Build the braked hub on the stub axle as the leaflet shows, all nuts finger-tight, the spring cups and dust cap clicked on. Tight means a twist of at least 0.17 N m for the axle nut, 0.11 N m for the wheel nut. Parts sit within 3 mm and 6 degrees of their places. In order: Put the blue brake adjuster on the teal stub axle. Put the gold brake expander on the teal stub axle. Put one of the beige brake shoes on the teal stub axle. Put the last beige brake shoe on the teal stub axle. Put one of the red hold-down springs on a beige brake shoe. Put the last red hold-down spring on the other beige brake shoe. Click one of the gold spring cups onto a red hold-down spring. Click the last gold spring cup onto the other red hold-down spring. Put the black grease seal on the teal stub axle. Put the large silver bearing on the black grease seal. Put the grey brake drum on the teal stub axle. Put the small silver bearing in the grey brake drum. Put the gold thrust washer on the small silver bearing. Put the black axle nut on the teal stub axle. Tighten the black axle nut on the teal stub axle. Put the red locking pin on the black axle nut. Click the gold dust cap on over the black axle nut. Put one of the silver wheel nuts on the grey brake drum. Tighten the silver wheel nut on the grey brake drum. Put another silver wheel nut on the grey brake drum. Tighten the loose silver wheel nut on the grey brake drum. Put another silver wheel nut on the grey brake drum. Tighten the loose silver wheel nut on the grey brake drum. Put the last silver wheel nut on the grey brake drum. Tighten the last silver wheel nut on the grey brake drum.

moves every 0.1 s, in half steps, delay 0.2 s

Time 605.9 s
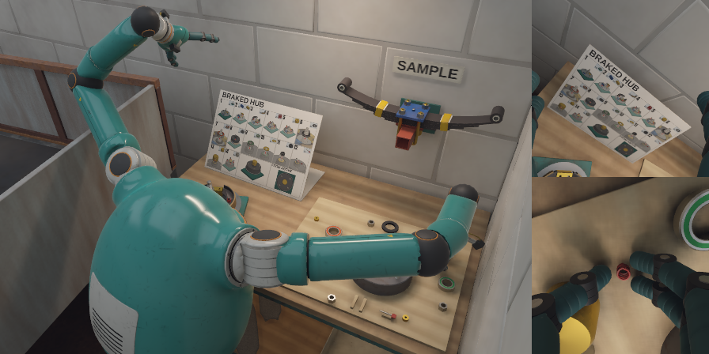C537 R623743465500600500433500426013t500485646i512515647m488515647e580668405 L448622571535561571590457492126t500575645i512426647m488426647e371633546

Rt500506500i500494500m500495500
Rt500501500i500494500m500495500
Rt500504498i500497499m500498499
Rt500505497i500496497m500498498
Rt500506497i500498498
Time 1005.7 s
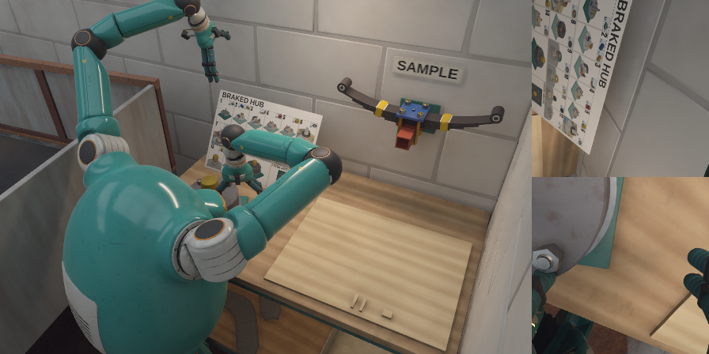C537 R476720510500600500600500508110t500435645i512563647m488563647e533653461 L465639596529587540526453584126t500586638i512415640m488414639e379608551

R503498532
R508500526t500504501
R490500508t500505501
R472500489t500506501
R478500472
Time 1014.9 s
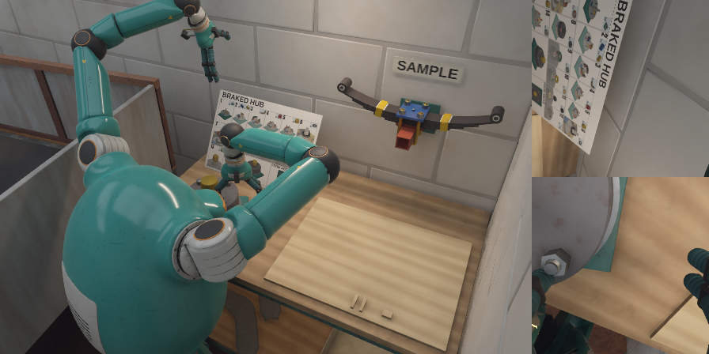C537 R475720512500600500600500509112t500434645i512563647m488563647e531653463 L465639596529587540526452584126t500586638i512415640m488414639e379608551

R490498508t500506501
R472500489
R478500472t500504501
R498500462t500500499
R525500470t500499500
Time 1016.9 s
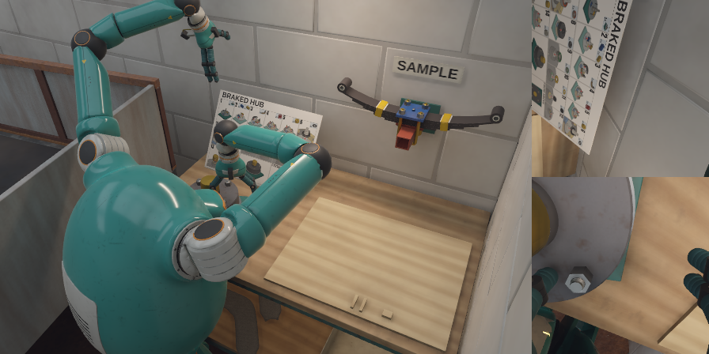C537 R471720515500600500600500508109t500437646i512563647m488563647e528654466 L465639596529587540526453584126t500586638i512415640m488414639e379608551

R477502494500490500500t500512500i500489500
R473502492500484500500t500509500i500489500m500489500
R473500492500480500500t500505500i500489500m500488500
R473500492500476500500t500504500i500488500m500488500
R475502493500474500500t500505500i500488500m500488500
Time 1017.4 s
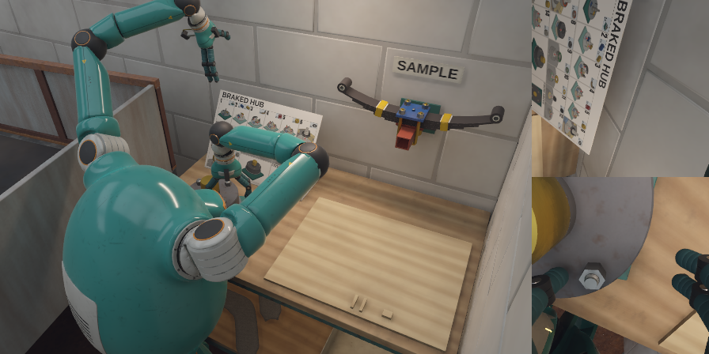C537 R468720514500600500599500515087t500448645i512552647m488551647e526654468 L465639596529587540526453584126t500586638i512415640m488414639e379608551

R481502493500470500500t500507500i500488500m500488500
R488500497500468500500t500508500i500488500m500488500
R496500498500466500500t500509500i500488500m500488500
R498500499500466500500t500511500i500488500m500489500
R500500500500480500500t500512500i500494500m500494500
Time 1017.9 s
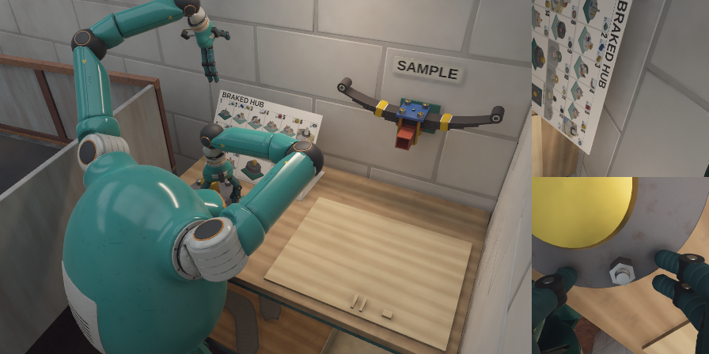C537 R462720512500600500592500540061t500456646i512534647m488534647e523654470 L465639596529587540526453584126t500586638i512415640m488414639e379608551

Rt500512500i500495500m500496500
Rt500505500i500499500
R500500500499500502500t500507498i500491498m500492498
Rt500503500i500499500m500499500
R500500500500500500500t500507499i500495499m500495499
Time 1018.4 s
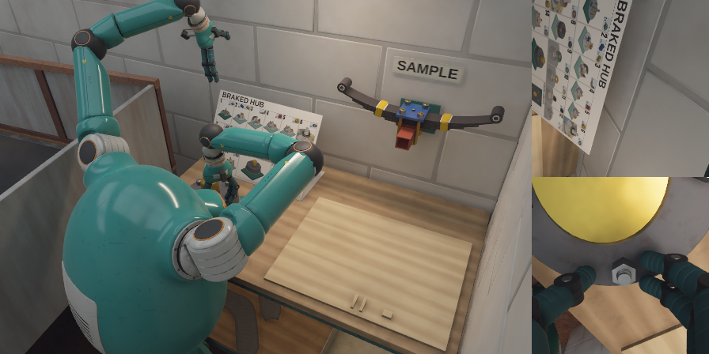C537 R462720512500600500584499553035t500471646i512524647m488523647e523654470 L465639596529587540526453584126t500586638i512415640m488414639e379608551

Rt500501501i500498501m500498501
Rt500504500i500496500m500496500
Rt500504501i500496501m500496501
R500500500500502500500i500495500m500495500
Rt500504500i500495500m500495500
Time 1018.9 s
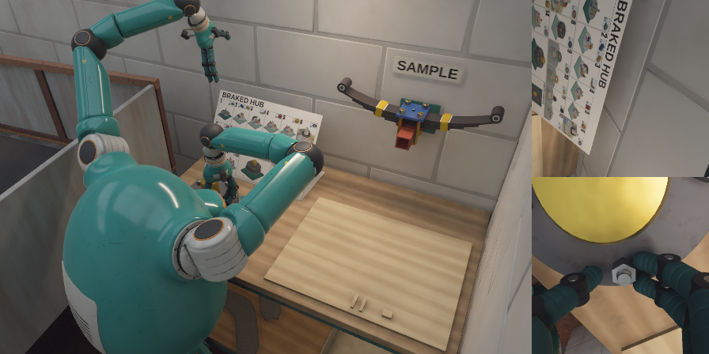C537 R462720512500600500584500554024t500477645i512518647m488518646e523654470 L465639596529587540526453584126t500586638i512415640m488414639e379608551

R498500499500502500500t500505500i500500499m500499500
R498500499500502500500t500505500m500501500
R499500497500502500500t500505500
R498500499500508500500t500505500
R498500499500532500500t500505500
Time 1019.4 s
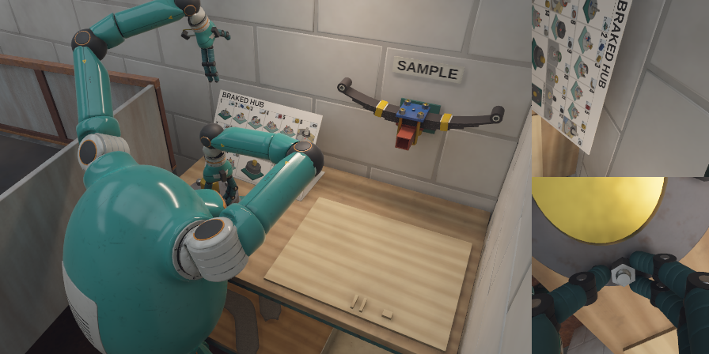C537 R462720513500600500585500552015t500484646i512516647m488515647e523654470 L465639596529587540526453584126t500586638i512415640m488414639e379608551

R498500499500558500500t500507497i500494498m500492497
R498500499500570500500t500518490i500484494m500482493
R498500499500572500500t500528482i500475489m500475488
R497500501500574500500t500523487i500478491m500481492e497488501
R497500501500570500500t500523487m500482492
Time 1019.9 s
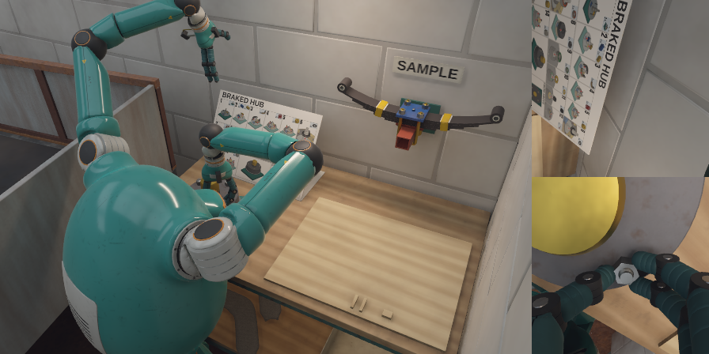C537 R461720512500600500598500518010t500488645i512517646m488514646e523654470 L465639596529587540526453584126t500586638i512415640m488414639e379608551

R498498499502544501500t500525485i500476489m500480491
Rt500528482i500473487m500478489
Rt500527483
Rm500494497
Rt500520489i500478491m500496498
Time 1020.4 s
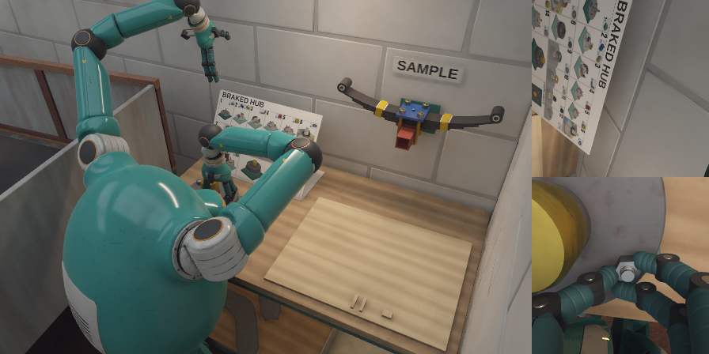C537 R461721513500600500596500472000t500490644i512518646m488498640e522652470 L465639596529587540526453584126t500586638i512415640m488414639e379608551

Rt500507497i500492498m500499500
R501498498498498499500t500499500i500501500m500501500
Rt500498500i500502500m500502500
R501500498500498500500t500497499i500503499m500504500
Rt500497499i500503499m500505500
R502500501500494500500t500490501i500508500m500519505
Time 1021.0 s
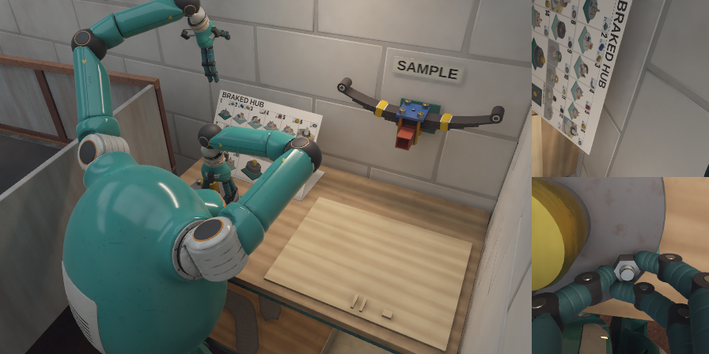C537 R461720512500600500596500473004t500488645i512520647m488498639e522652470 L465639596529587540526453584126t500586638i512415640m488414639e379608551

R502500501500470500500i500506500m500525507
R504500502500446500500i500502500m500527507
R506500505500434500500t500497500i500497500m500526506
R505500504500438500500t500498500m500509502
R502500501500460500500m500497500
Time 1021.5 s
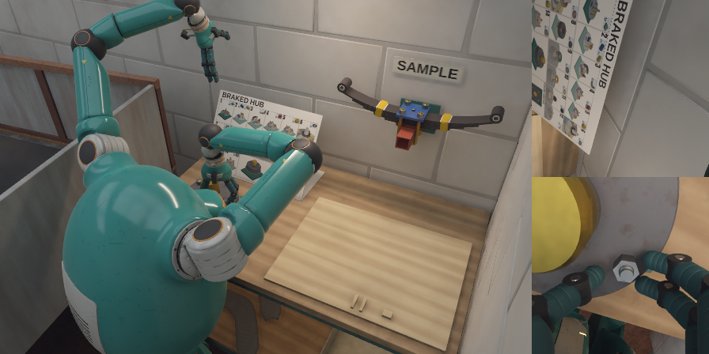C537 R461720512500600500600500500030t500478645i512526646m488524646e523652470 L465639596529587540526453584126t500586638i512415640m488414639e379608551

Rm500492499
hold
hold
Rt500504500i500496500m500496500
Rm500495500
R499500502500502500500t500505500i500495500
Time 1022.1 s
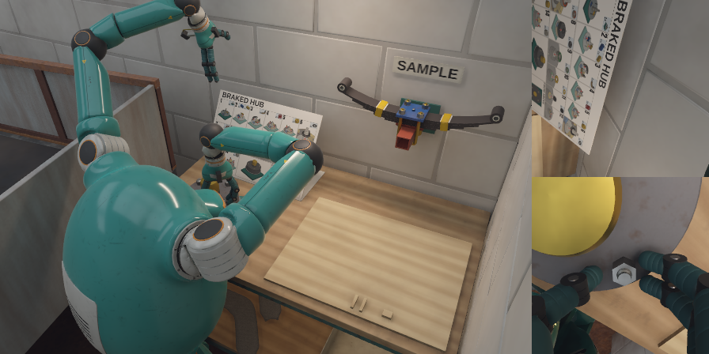C537 R462720513500600500597500524030t500476645i512523646m488523646e523653470 L465639596529587540526453584126t500586638i512415640m488414639e379608551

Rt500505500i500495500m500495500
Rt500504500i500496500m500495500
R500500500500502500500t500504500i500495500m500495500
Rt500504500i500495500m500499500
R500500500500502500500t500504500i500495500m500501500
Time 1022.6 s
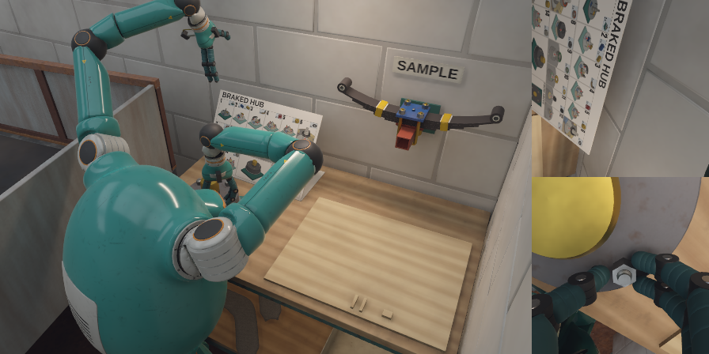C537 R462720513500600500597500523017t500483645i512517646m488517647e523653470 L465639596529587540526453584126t500586638i512415640m488414639e379608551

R498500499500504500500t500499500i500495500
R497500497500508500500t500499500i500494500
R495500496500508500500i500493499
R494500495500512500500i500492499
R494502495500528500500i500491499
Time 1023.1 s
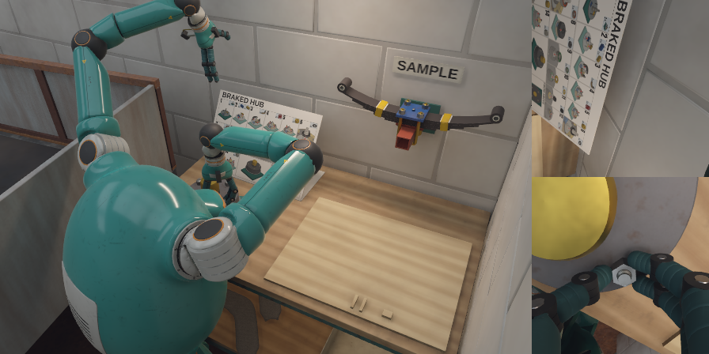C537 R461720513500600500598500519014t500485646i512514648m488518647e523653470 L465639596529587540526453584126t500586638i512415640m488414639e379608551

R495502496499544502500i500490498
R495502496499550502500t500513495i500486494m500489497
R497502497499546502500t500524488i500478488m500480492
R496502494498528499500t500532480i500471483m500474487
R496500494498510499500t500531481i500473485m500475488
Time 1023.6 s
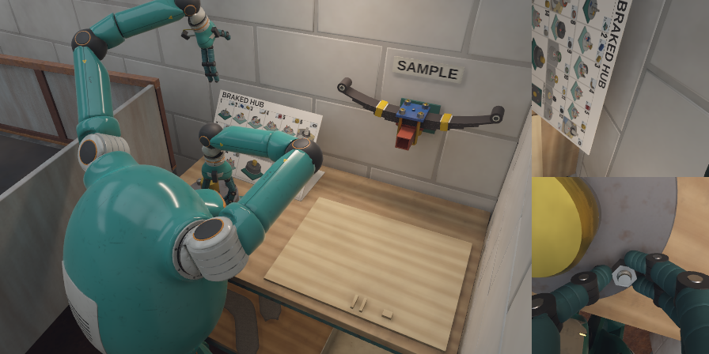C537 R461720513500600501599500490011t500485645i512511649m488517647e523652470 L465639596529587540526453584126t500586638i512415640m488414639e379608551

Ri500479488m500474487
Ri500489494m500472486
Rt500523487i500494497m500478490
Rt500508497i500498499m500492498
Rt500499500i500501500m500501500
R500500491499498502500t500498500i500502500m500502500
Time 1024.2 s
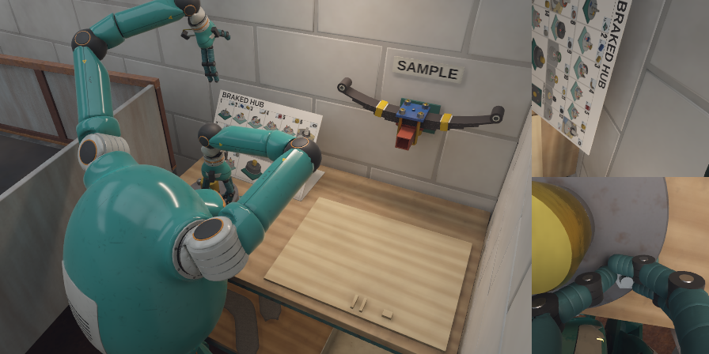C537 R461720513501600501597500477002t500488644i512499643m488517647e522652470 L465639596529587540526453584126t500586638i512415640m488414639e379608551

R500500491499496502500t500497500i500504500m500503500
Rt500496500i500506501m500503500
R500500491498494499500t500491500i500522503m500507499
R502500492498474499500t500493501i500528505m500505500
R504502491498452499500i500532506m500501500
R504504491497440501500i500528505m500497500
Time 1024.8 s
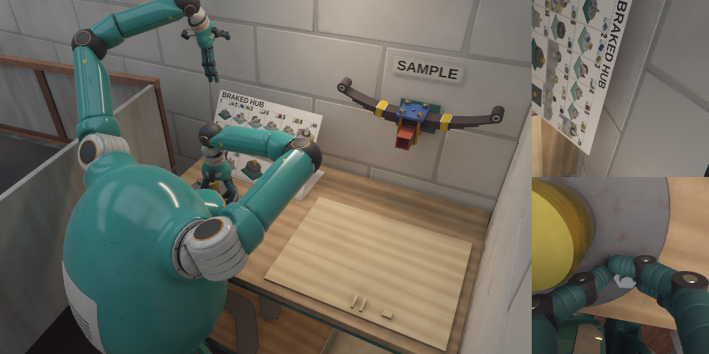C537 R461720513500600501598500480011t500482645i512500641m488522647e522652470 L465639596529587540526453584126t500586638i512415640m488414639e379608551

R503502497500442500500i500511502m500497500
R502500501500464500500i500496500
Ri500490500
hold
Ri500495500
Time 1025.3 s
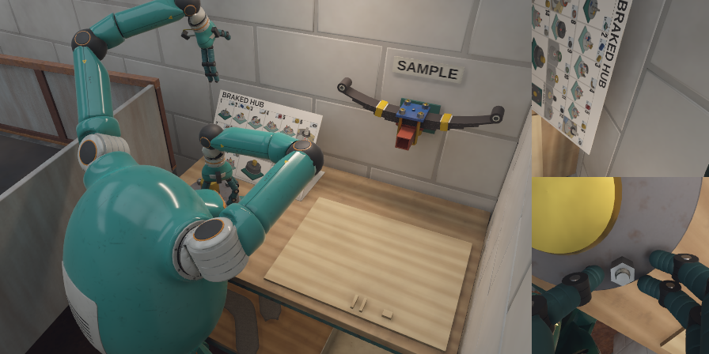C537 R461720512500600500597500524032t500478646i512531647m488522646e523653470 L465639596529587540526453584126t500586638i512415640m488414639e379608551

Rt500504500i500496500m500496500
R498498499500502500500t500505500i500495500m500495500
R498498499500506500500t500505500i500495500m500495500
Rt500505500i500494500m500495500
R500500500500504500500t500505500i500494500m500495500
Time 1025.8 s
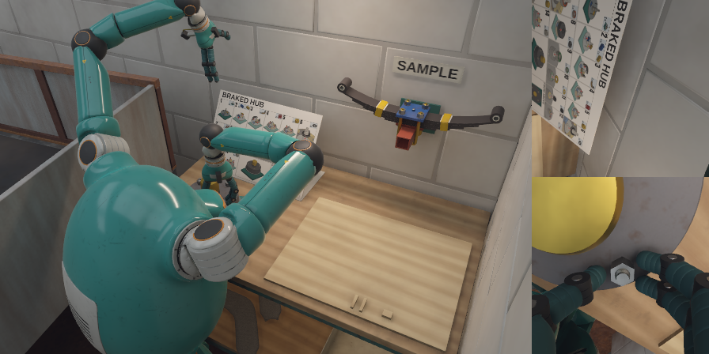C537 R461720512500600500597500524022t500480646i512520647m488519647e523653470 L465639596529587540526453584126t500586638i512415640m488414639e379608551

Rt500505500i500494500m500495500
R498500499500502500500t500501500i500500499m500495500
Rm500494500
Rm500494499
Rm500493499
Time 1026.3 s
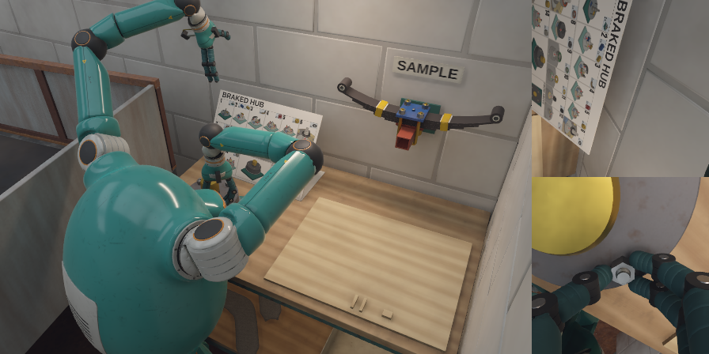C537 R461720512500600500598500521012t500485646i512516648m488514647e523653470 L465639596529587540526453584126t500586638i512415640m488414639e379608551

Rm500492499
hold
R499500502500502500500t500507497i500495499m500493497
Rt500520491i500486495m500484492
Rt500530483i500477490m500476486
R499500502500504500500t500531481i500476489m500473485
R499500502500524500500t500531481i500476489m500473485
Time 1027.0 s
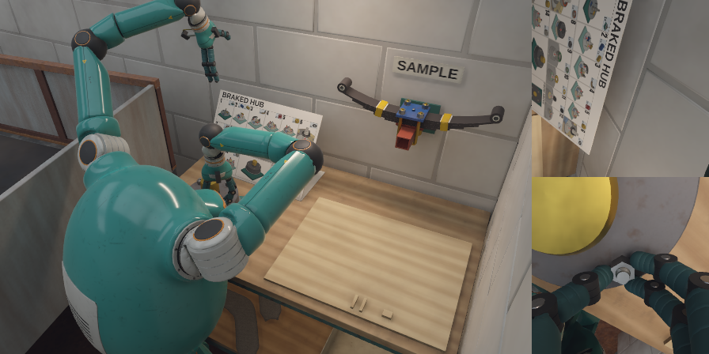C537 R461720512500600500598500520009t500486645i512516646m488510648e523653470 L465639596529587540526453584126t500586638i512415640m488414639e379608551

R499498502500546500500i500477489
R499498502502556501500
R501498503502554501500
R501498503500536500500
hold
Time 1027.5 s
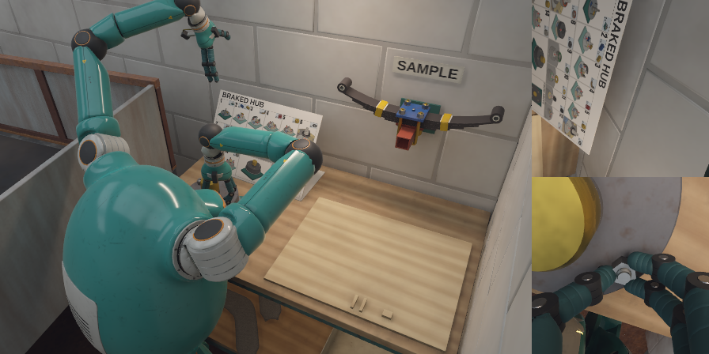C537 R461720512500600500600500492007t500488645i512514646m488510647e523653470 L465639596529587540526453584126t500586638i512415640m488414639e379608551

hold
hold
R502500505502508501500
R502500505502516501500
hold
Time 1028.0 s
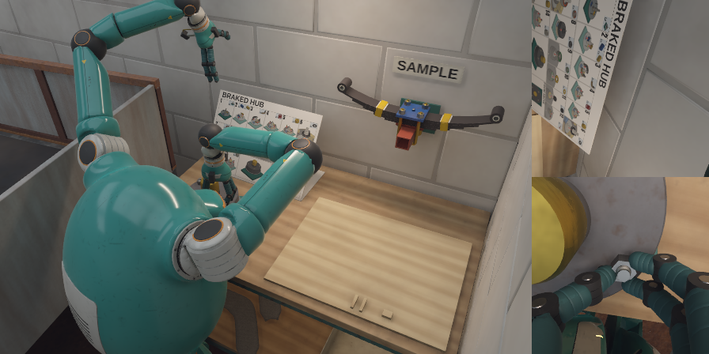C537 R461720512500600499597500477006t500488645i512515646m488508647e522653470 L465639596529587540526452584126t500586638i512415640m488414639e379608551

Rt500528483i500473488m500488493
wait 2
Rt500515493i500486495m500495497
Rt500501500i500499500m500500499
Rt500499500i500501500m500502500
Rt500498500i500503500m500503500
Rt500497499i500503499m500504500
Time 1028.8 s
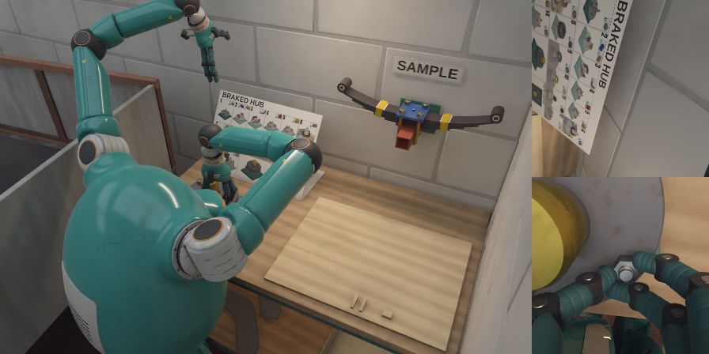C537 R461720512500600500595500470001t500488645i512518647m488494640e522652470 L465639596529587540526453584126t500586638i512415640m488414639e379608551

R504498502t500492500i500508500m500517504
R502482501t500489500m500527506
R503464499t500492500i500503500m500533507
R503448499t500496500i500498500m500530505
R502436501m500509502
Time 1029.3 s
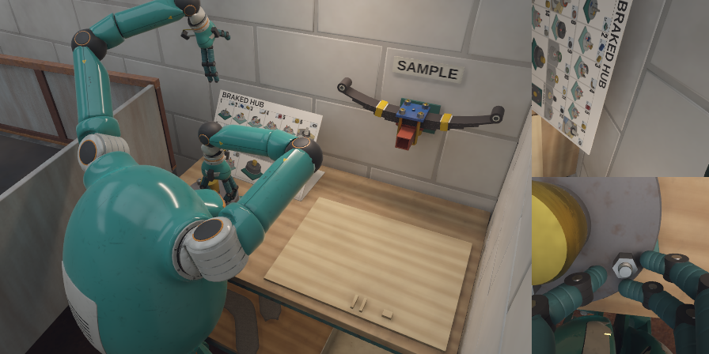C537 R461717512500600500595500470023t500478645i512525647m488511643e523652470 L465639596529587540526453584126t500586638i512415640m488414639e379608551

R509428513m500498501
R520424524m500493500
R526420534m500495500
R530420540
R531422543
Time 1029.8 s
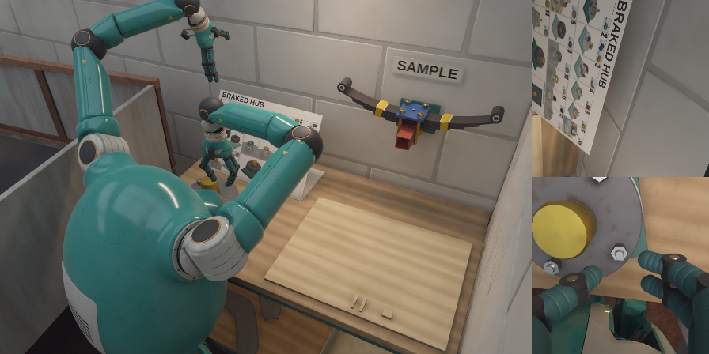C537 R464699516500600500595500470030t500476645i512522646m488524647e522642468 L465639596529587540526453584126t500586638i512415640m488414639e379608551

R528426539
R523440531
R517460521
R508482510
hold
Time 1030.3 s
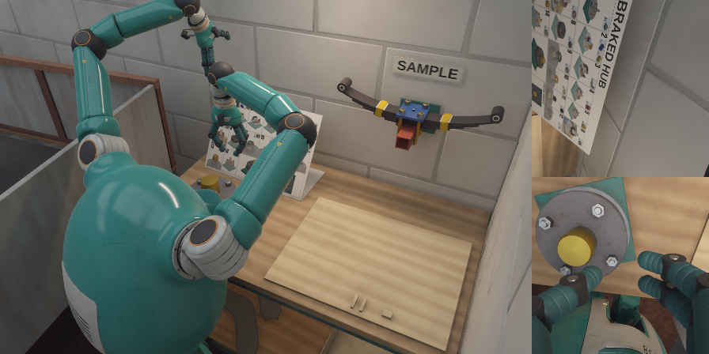C537 R472680526500600500595500470029t500476645i512522646m488523646e518634468 L465639596529587540526453584126t500586638i512415640m488414639e379608551

R500500500
hold
hold
hold
hold
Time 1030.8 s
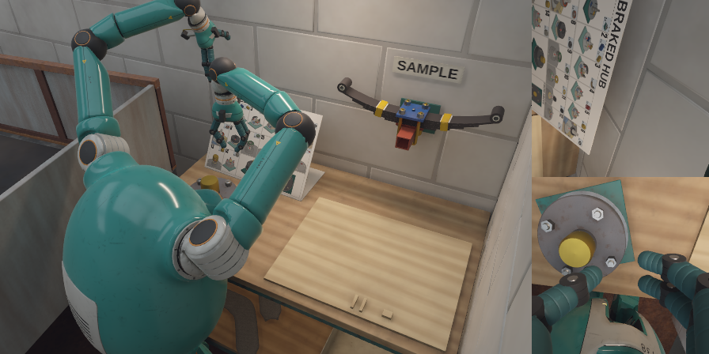C537 R472679527500600500595500470029t500476645i512522646m488523646e517633468 L465639596529587540526453584126t500586638i512415640m488414639e379608551

hold
hold
hold
hold
hold
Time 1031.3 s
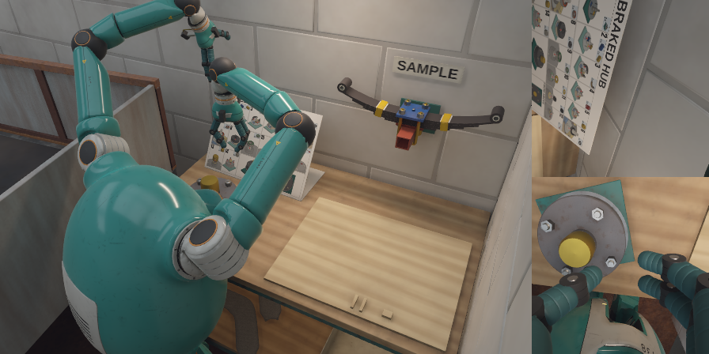C537 R472679527500600500595500470029t500476645i512522646m488523646e517632468 L465639596529587540526453584126t500586638i512415640m488414639e379608551

done
